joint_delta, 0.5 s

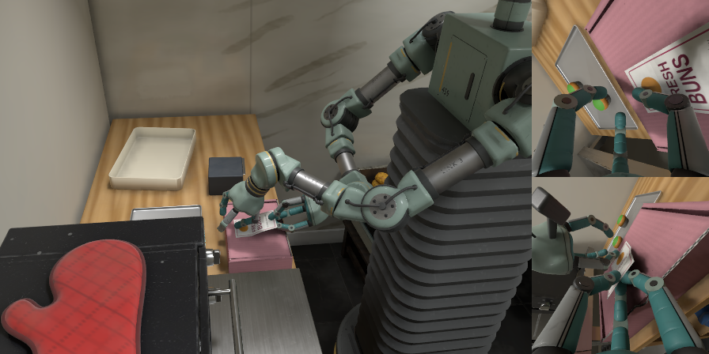R joints 44 13 -104 93 1 -108 -38, 526 -14 89, 97 0 -26, -26 0 -97, 0, tips 0 -7 146, 5 4 146, -6 4 146. L joints 49 5 -53 66 54 -79 63, 650 -13 92, 44 -25 -86, -89 2 -46, 43, tips 0 28 146, 26 -15 147, -26 -15 146. Torso joints 494. Base. Camera 697 952 870, -12 -83 -55, -99 13 3

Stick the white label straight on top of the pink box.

R500500500500500500500510t500516490i482488486m519489486 L500501501502501497501504t500504501i500500500m500500500 B500500500
